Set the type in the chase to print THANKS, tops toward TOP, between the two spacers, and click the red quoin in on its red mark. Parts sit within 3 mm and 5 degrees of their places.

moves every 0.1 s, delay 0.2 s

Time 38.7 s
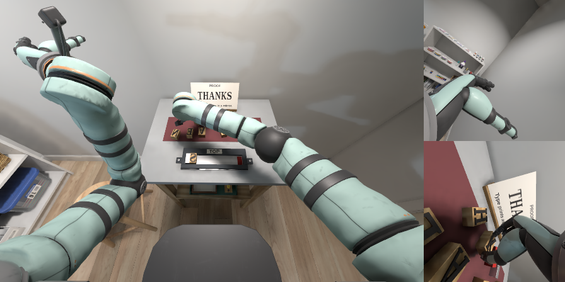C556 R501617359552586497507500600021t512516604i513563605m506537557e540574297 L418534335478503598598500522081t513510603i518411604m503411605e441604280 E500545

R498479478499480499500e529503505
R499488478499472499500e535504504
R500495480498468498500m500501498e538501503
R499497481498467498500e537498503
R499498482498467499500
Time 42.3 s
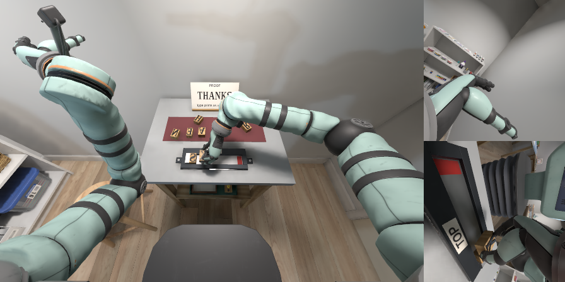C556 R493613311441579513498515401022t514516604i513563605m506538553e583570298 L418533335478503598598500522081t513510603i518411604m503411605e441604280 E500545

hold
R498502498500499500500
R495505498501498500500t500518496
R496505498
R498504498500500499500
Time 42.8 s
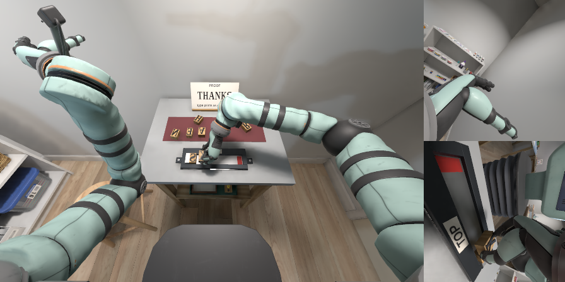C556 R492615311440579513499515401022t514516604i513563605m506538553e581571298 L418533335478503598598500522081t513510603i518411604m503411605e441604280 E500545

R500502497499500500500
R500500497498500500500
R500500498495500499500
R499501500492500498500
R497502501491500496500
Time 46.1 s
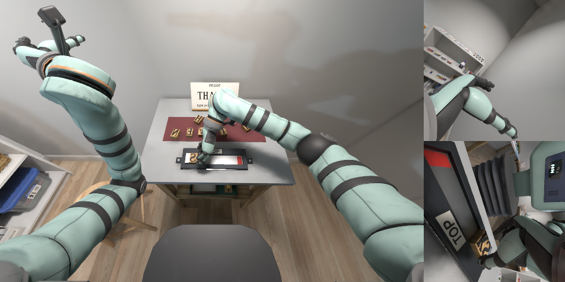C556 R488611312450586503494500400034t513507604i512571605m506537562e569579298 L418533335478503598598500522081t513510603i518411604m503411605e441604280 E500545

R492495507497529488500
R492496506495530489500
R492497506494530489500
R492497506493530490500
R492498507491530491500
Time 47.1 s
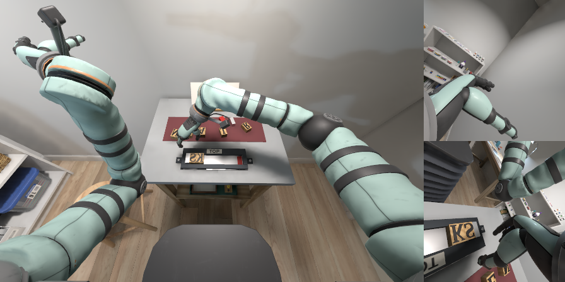C556 R479608323499600502406500466034t513507604i512571605m506537563e567568302 L418533335478503598598500522081t513510603i518411604m503411605e441604280 E500545

R494499508488530499500
R494498508488530500500
R495498508488530502500
R496499508488530504500
R496500508488530505500
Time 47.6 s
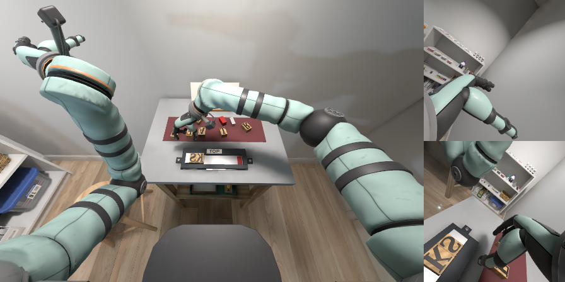C556 R476608327497598481401500517034t513507604i512571605m506537563e567565303 L418533335478503598598500522081t513510603i518411604m503411605e441604280 E500545

R496500507489530506500
R496499507490530507500
R496499506491530509500
R496500506492530510500
R496500506492530510500
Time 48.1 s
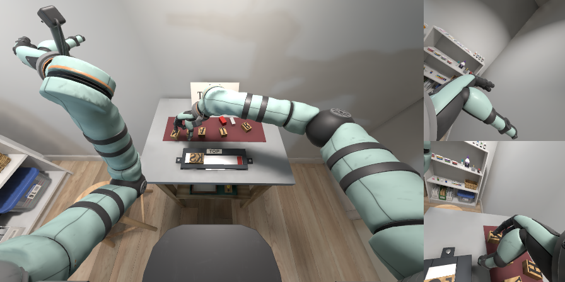C556 R472608332467589469431500573034t513507604i512571605m506537563e572566302 L418533335478503598598500522081t513510603i518411604m503411605e441604280 E500545

R496500505494530511500
R496501505496530512500
R495501504497530513500
R495502504498531513500
R494503505500529512500
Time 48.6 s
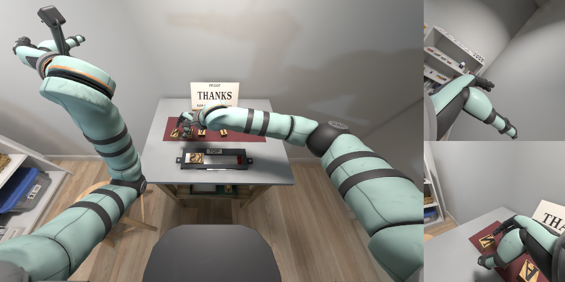C556 R469609336436576488481500598034t513507604i512571605m506537563e573580297 L418533335478503598598500522081t513510603i518411604m503411605e441604280 E500545

R493504506501525511500
R494509505501518508500
R495514504501510504500
R497511502
R500504500
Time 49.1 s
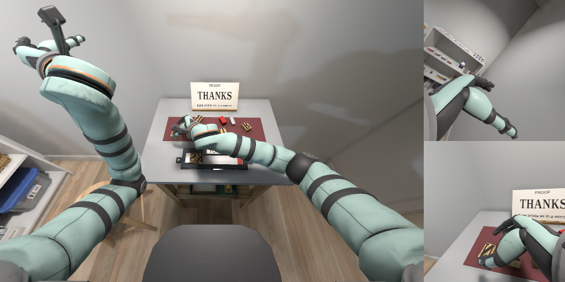C556 R466612340424564514519500598034t513507604i512571605m506537563e564597287 L418533335478503598598500522081t513510603i518411604m503411605e441604280 E500545

R501500499
hold
hold
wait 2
R501497499500501500500
hold
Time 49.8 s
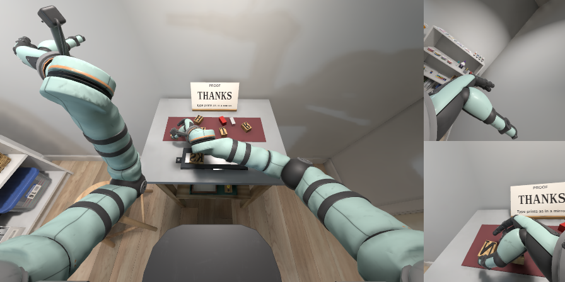C556 R465615340424564516521500598034t513507604i512571605m506537563e563598286 L418533335478503598598500522081t513510603i518411604m503411605e441604280 E500545

hold
R497505500500499501500
R495511501500498501500e497499501
R496512500e498499500
R499509499
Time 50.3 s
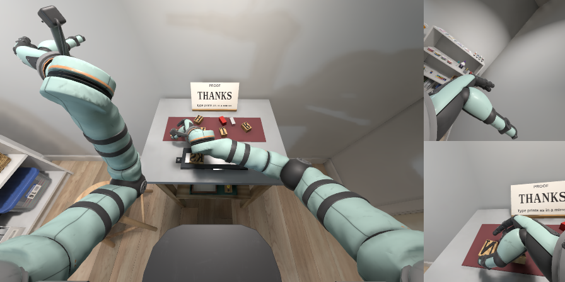C556 R464617341424563515520500598034t513507604i512571605m506537563e562598286 L418533335478503598598500522081t513510603i518411604m503411605e441604280 E500545

R500504498
R501500499
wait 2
Rt500503500i500497500
Rt500509500i500491500
Rt500512500i500488500
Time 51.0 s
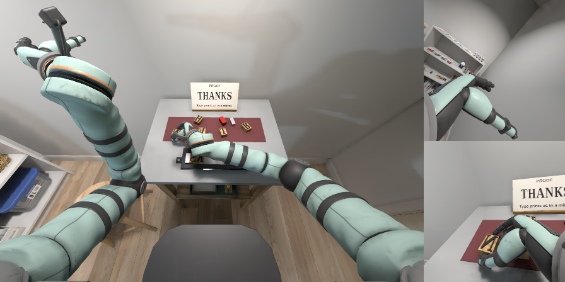C556 R463620341424563515520500598033t513508604i512570605m506537563e562598286 L418534335478503598598500522081t513510603i518411604m503411605e441604280 E500545

Rt500501500i500499500
Rt500506499i501494499m500500499
Rt501513498i502487498m500500497
Rt501518496i502483496
R500497499m500500497
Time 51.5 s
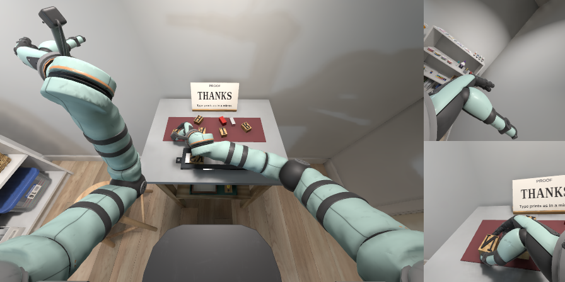C556 R464620341424563515520500598023t513515604i513563605m506537561e562598286 L418534335478503598598500522081t513510603i518411604m503411605e441604280 E500545

R500495499t502519496i502482496m500500497
R501489499
R502482498m500500497
R508476492501499500500
R517474486502498500500e519496502
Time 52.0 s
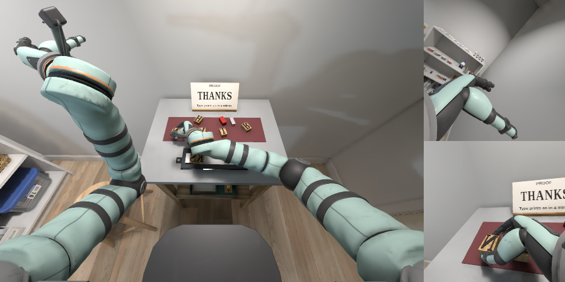C556 R464616340424563515520500598022t513516604i513562605m506537557e562598286 L418534335478503598598500522081t513510603i518411604m503411605e441604280 E500545

R527482478503497501500m500500498e533500496
R535491472505495502500e543504488
R538496469506493502500e548504483
R538498468505492502500m500501498e549502480
R538500469505492503500e549499476
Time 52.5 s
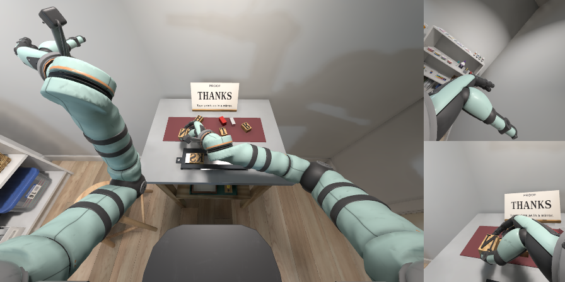C556 R479608328421560514513493599022t513516604i513562605m506537554e581599282 L418534335479503598598500521081t513510603i518411604m503411605e441604280 E500545

R537501470505493503500e548495473
R534503471505494502500e543493472
R529507475503495502500
R519512483502497501500
R509513491
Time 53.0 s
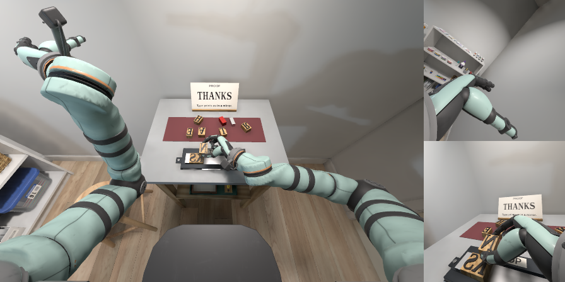C556 R498610313418556510501485599022t513516604i513562605m506538553e605597267 L418534335479503598598500521081t513510603i518411604m503411605e440604280 E500545

R503508497500499500500
hold
hold
hold
R499502499
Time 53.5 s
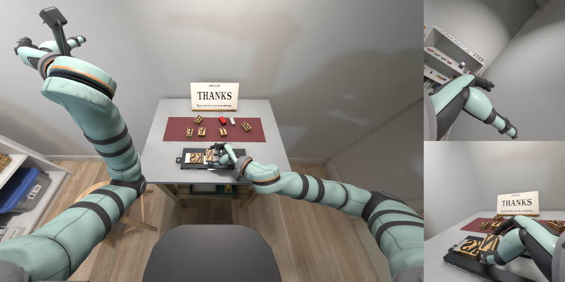C556 R500614311417555509500484599022t513516604i513562605m506538553e608598263 L418534336478503598598500522081t513510603i518411604m503411605e441604280 E500545

R497506499
R497506498499501500500
R498504498
R499502497499500500500
R500501496498500500500
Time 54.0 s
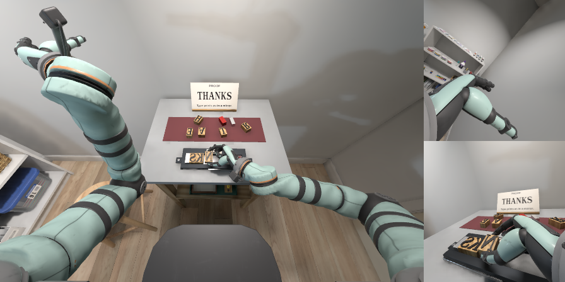C556 R499617311417556509501485599022t513516604i513562605m506538553e606600262 L418534336478503598598500522081t513510603i518411604m503411605e441604280 E500545

R500501498495500499500
R498501500492500498500
R497502501491500496500
R496502501492500494500
R496500501495500495500e495491517
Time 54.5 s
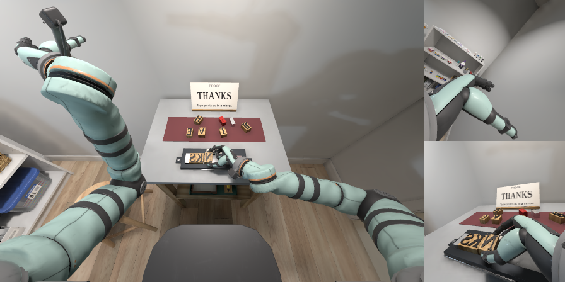C556 R499619311420560502501497600022t513516604i513563606m506538553e605598266 L418534335478503598598500522081t513510603i518411604m503411605e441604280 E500545

R496499500498500497500
hold
hold
hold
hold
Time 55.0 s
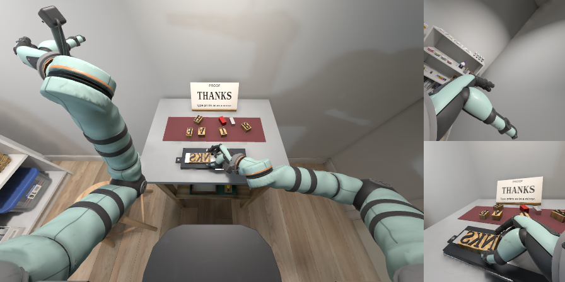C556 R498619311422563500501501600023t513515605i513564606m506538553e604595270 L418533335478503598598500522081t513510603i518411604m503411605e441604280 E500545

Rt501509499i501490499
Rt501500500i500499500
Rt500499500i500501500
Rt500499500i500501500
Rt500498500i500502500
Rt500497500i500502500
Rt500493500i500507500m500499504
Ri500505500m500500505
Rt500496500m500500505
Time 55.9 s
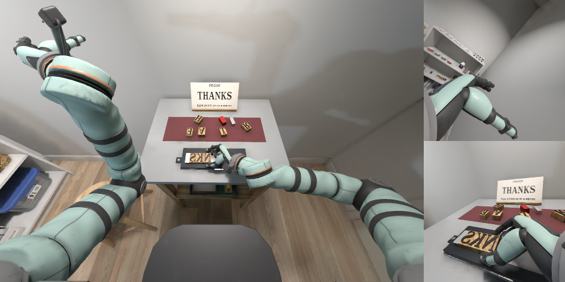C556 R498619311422563500501500600031t513510605i512570606m506537555e604596270 L418533335478503598598500522081t513510603i518411604m503411605e441604280 E500545

Rm500500505
R500494499m500499504
R500486499m499499504
R498480504500500497500
R495476513500500492500m500500501
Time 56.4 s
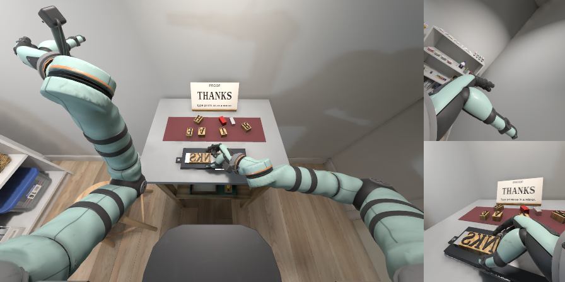C556 R498615311423563500501500600034t513507605i512571606m505536562e604595271 L418533335478503598598500522081t513510603i518411604m503411605e441604280 E500545

R493478518500500485500e482471538
R492485519500500477500e472466543
R491491519500500471500e463466542
R490494519500500469500e457467538
R490496519500501469500e454468532
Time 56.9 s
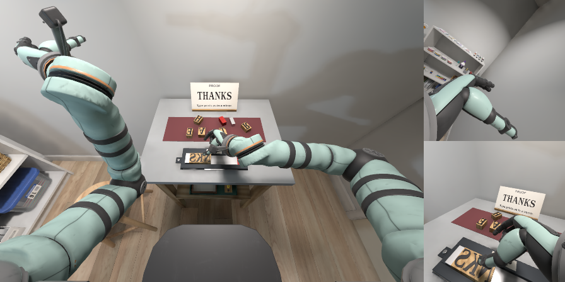C556 R494609322453588500501500600034t513507605i512571606m505536562e591580291 L418534335478503598598500522081t513510603i518411604m503411605e441604280 E500545

R491496519500501469500e451469526
R491497519500500470500e450471520
R491498519500500470500
R491498519500501470500
R491500519499501470500
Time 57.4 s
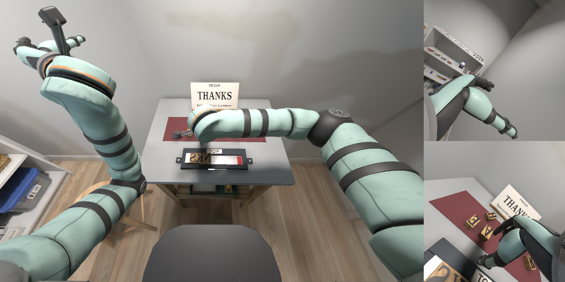C556 R491608333509600500502500600034t513507605i512571606m505536562e564563303 L418533335478503598598500522081t513510603i518411604m503411605e441604280 E500545

R491503518499500472500
R492506518500500476500
R495509514501500483500
R498513508501500491500
R500512504
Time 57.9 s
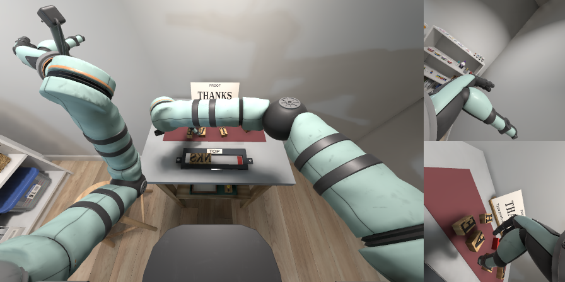C556 R488611342550587498503500600034t513507605i512571606m505536562e538558301 L418533335478503598598500522081t513510603i518411604m503411605e441604280 E500545

hold
hold
hold
hold
hold
hold
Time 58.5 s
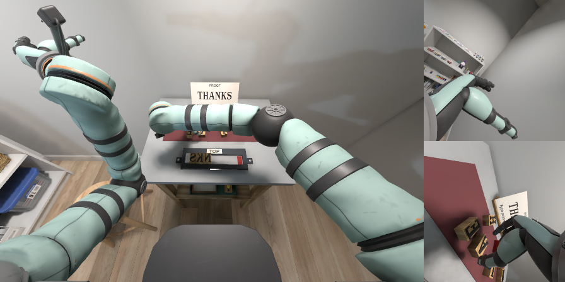C556 R488614343552585499503500600034t513507605i512571606m505536562e535561300 L418533335478503598598500522081t513510603i518411604m503411605e441604280 E500545

R502499498
hold
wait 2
R505504499
R508510498499499500500
R506511498
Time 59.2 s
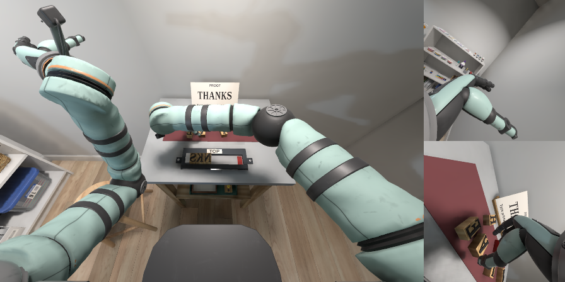C556 R488615343552586499503500600034t513507605i512571606m505536562e536561300 L418533335478503598598500522081t513510603i518411604m503411605e441604280 E500545

R503508499
R501504499
hold
hold
hold
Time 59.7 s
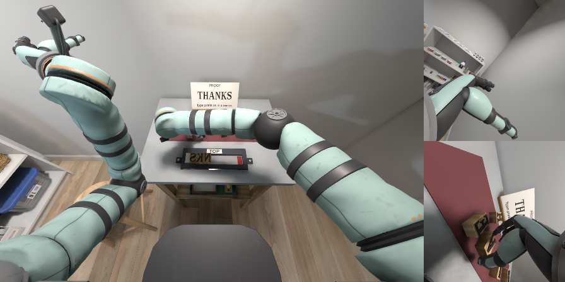C556 R490620343552585499502501600034t513507605i512571606m505536562e537564299 L418533335478503598598500522081t513510603i518411604m503411605e441604280 E500545

Rt500505500i500496500
Rt500511500i500491500
Rt500512500i500490500
Rt500503500i500495500
Rt500504499i501494499
Rt501511498i502488498m500500498
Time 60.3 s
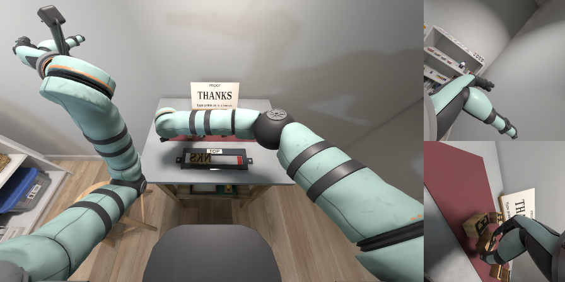C556 R490620343552585499502501600023t513515605i512565606m505536562e537564299 L418533335478503598598500522081t513510603i518411604m503411605e441604280 E500545

Rt501518496i502483496m500500497
hold
Rt501519496i502482496m500500497
R501497499
R501491498m500500497
R502483498
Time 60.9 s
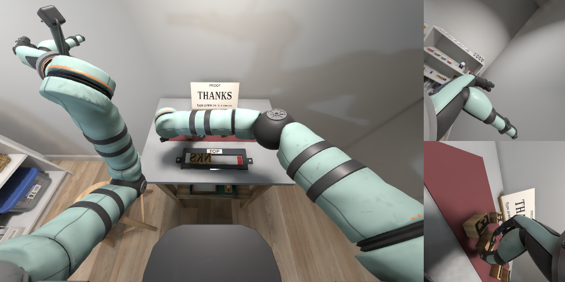C556 R490619343552585499502501600021t513516604i513563606m506536558e537564299 L418533335478503598598500522081t513510603i518411604m503411605e441604280 E500545

R504478495500496500500
R506477488500489500500m500500497
R508481484499480500500
R508488485498473499500
R508494486499469498500
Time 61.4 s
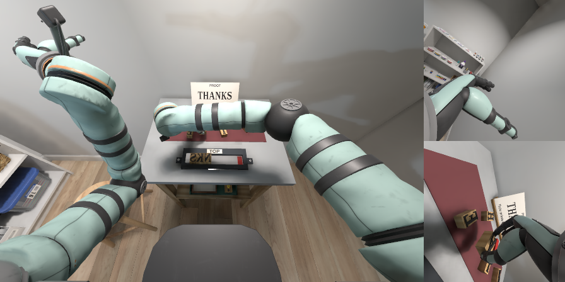C556 R492609339551586510479501598021t513516604i514563606m506536554e547558303 L418533335479503598598500521081t513510603i518411604m503411605e441604280 E500545

R507497487499467498500t502518496m500501499
R507498487498467498500
R507498487499468498500
R507498487499468498500
R507499488499468498500e537494495
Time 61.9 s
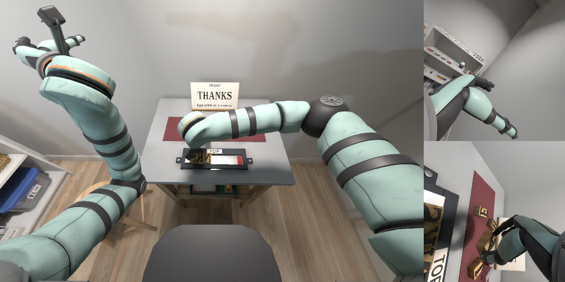C556 R495608333539584538425504567022t513516604i514563606m506537553e568559304 L418533335479503598598500521081t513510603i518411604m503411605e441604280 E500545

R508499488499467498500
R508499488500467498500
R508499488500467499500
R508500489500467499500t503519496
R508500489500468498500
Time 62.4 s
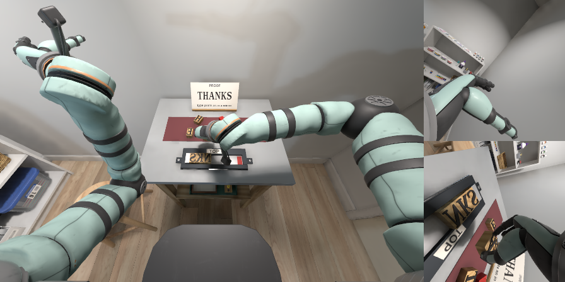C556 R498608327514583554401507515022t513516604i514563606m506537553e587555300 L418533335479503598598500521081t513510603i518411604m503411605e441604280 E500545

R508500489500467498500
R508500490500467498500
R507499491500468498500
R507499492501469499500
R507499493501469499500
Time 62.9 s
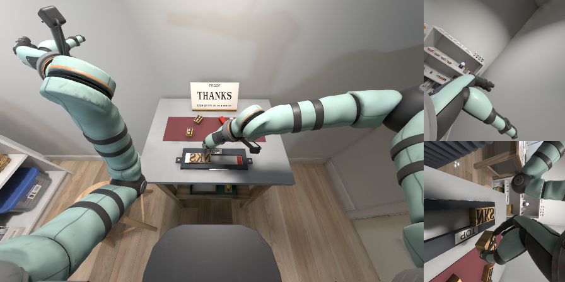C556 R501608322482582555412511454021t514516605i514563606m506537553e595542297 L418533335478503598598500522081t513510603i518411604m503411605e441604280 E500545

R507499491501468499500
R507499490501467501500
R507499491502466501500
R506500491502466500500e492514504
R505501490502469500500e489508506
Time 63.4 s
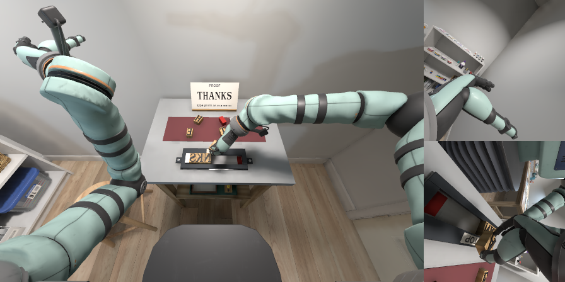C556 R505609316451580534461514409021t514516605i514563606m506537553e598550295 L418533335478503598598500522081t513510603i518411604m503411605e441604280 E500545

R505502490502472500500e489507505
R506505490501478500500e491508504
R505510491500487500500e496508501
R503511493500495500500
R502505496
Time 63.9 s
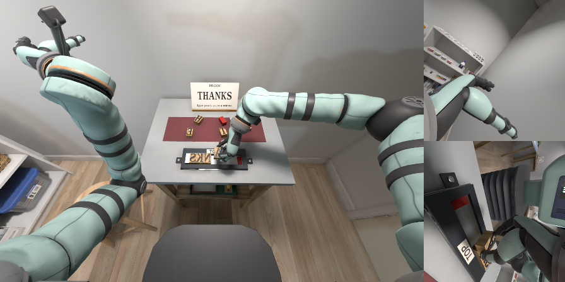C556 R508612311440579514498516401021t514516605i514563606m506537553e594554297 L418533335478503598598500522081t513510603i518411604m503411605e441604280 E500545

hold
hold
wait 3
R499499500
hold
R499498499
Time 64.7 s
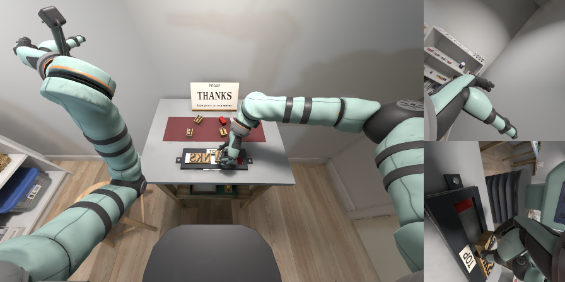C556 R508614311440579513499516401021t514516605i514563606m506537553e594555297 L418533335478503598598500522081t513510603i518411604m503411605e441604280 E500545

hold
hold
R497502499
R495505499500499499500
R496505498t500518495
R498503498
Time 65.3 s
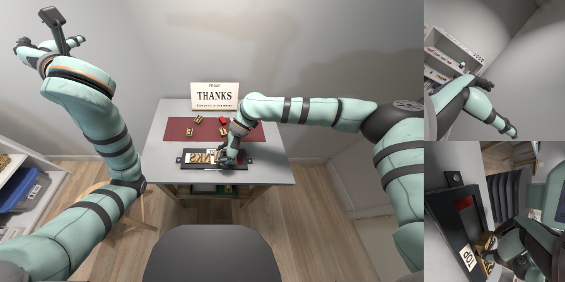C556 R506615311441580513500516401021t514516605i514563606m506537553e593556297 L418533335478503598598500522081t513510603i518411604m503411605e441604280 E500545

R499502497
R499501496498500500500
R499500498495500499500
R499501500492500498500
R497502501491501496500
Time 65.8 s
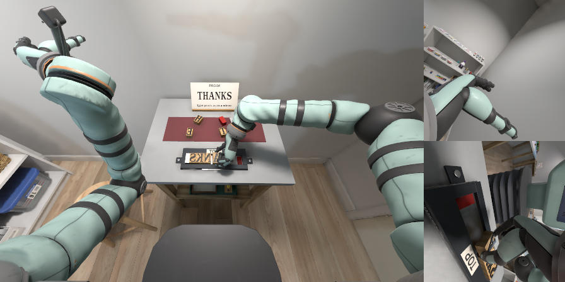C556 R506617310442581509500511401022t513515604i514562606m506537553e591557298 L418533335478503598598500522081t513510603i518411604m503411605e441604280 E500545

R496502502492501494500
R496500501495500495500e486506504
R496499500e491508502
R498499499500500499500e495504501
hold
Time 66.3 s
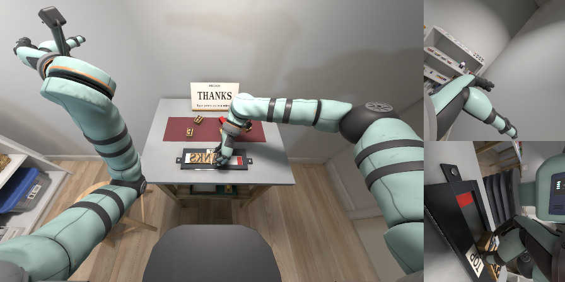C556 R504618311448585501500501400022t513515604i514562606m506537553e585560300 L418534335478503598598500522081t513510603i518411604m503411605e441604280 E500545

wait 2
Rt501510499i500491499
Rt499500500i500499500
Rt500499500i500501500
Rt500499500i501501500
Rt500498500i500502500
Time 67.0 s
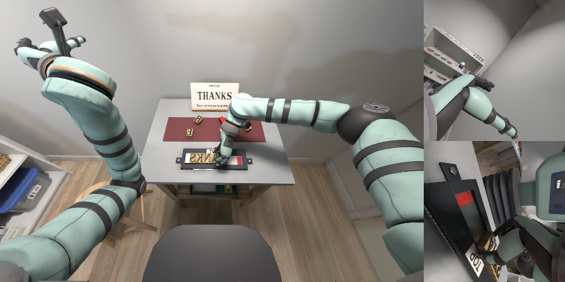C556 R504618311448585501500501400025t514514604i513564606m506537553e585560300 L418534335478503598598500522081t513510603i518411604m503411605e441604280 E500545

Rt500497500i500502500
Rt500493500i500507500m500499503
Rt499495500i499506500m500499506
R500499499m500499507
Ri499501499m500500505
Rm500500504e499510499
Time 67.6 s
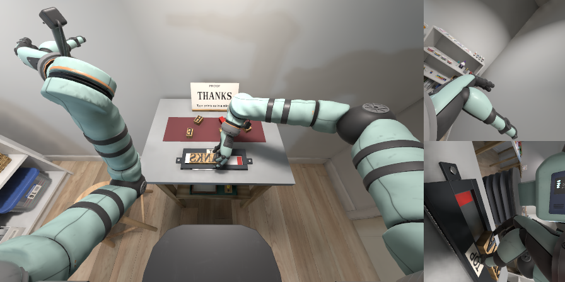C556 R504619311448585501500501400033t513508604i513571606m506536558e585560300 L418534335478503598598500522081t513510603i518411604m503411605e441604280 E500545

Re500525495
Re499536491
R500498499e496538489
R499498499500500500500e493538488
R499499499e489537487
